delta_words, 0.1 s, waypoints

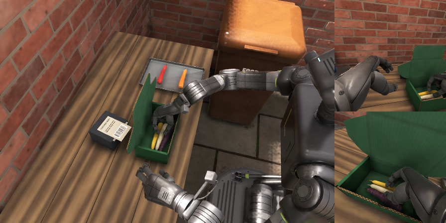R 3 887 556, -10 91 -41, -97 0 25, 15, tips 15 29 124, 24 56 125, 7 63 126, -11 43 57, -23 42 52. L -18 735 317, -24 64 73, 90 42 -7, 40, tips 15 -19 124, 24 -74 126, 6 -75 125, -10 -40 66, -21 -39 59. Base. Camera 935, 3 80 60, 100 -3 0

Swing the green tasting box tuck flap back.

R up 24 tipaway 0 open 25t500489500i500518501m500511500r500498505l501498504 L left 5 up 11 away 14 tipaway 0 open 1t500500500i500500500m500500500r500500500l500500500 B500500500
